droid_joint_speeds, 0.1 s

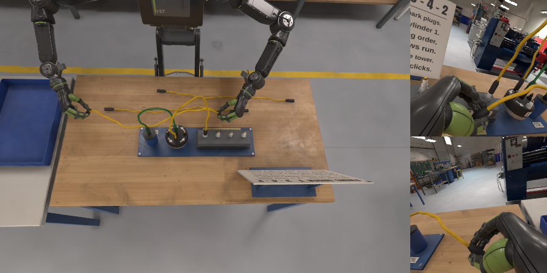R joints 31 80 -56 89 165 -23 -37, 501 -374 128, 22 75 -62, 97 -18 14, 11, tips 15 33 124, 23 59 125, 6 59 125, -10 42 56, -22 41 51. L joints 28 67 -50 102 123 -11 6, 503 222 130, 15 -85 -50, -99 -13 -9, 11, tips 14 -33 124, 23 -58 125, 6 -59 125, -10 -43 56, -22 -42 51. Torso joints 465. Base. Camera 1005 89 1111, -37 6 -93, 1 100 6

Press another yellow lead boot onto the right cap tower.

[-1.10, -0.36, 1.22, 0.52, -0.05, 0.57, 0.17, 1.00, 0.000, 0.000, 0.000, 0.000, 0.000, 0.000, 0.000, 0.000, 0.000, 0.000, 0.000, 0.000, 0.000, 0.000, 0.000, -0.87, -0.33, 0.99, 0.04, 0.52, 0.08, -0.48, 1.00, 0.000, 0.000, 0.000, 0.000, 0.000, 0.000, 0.000, 0.000, 0.000, 0.000, 0.000, 0.000, 0.000, 0.000, 0.000, 0.000, 0.000, 0.000, 0.00]
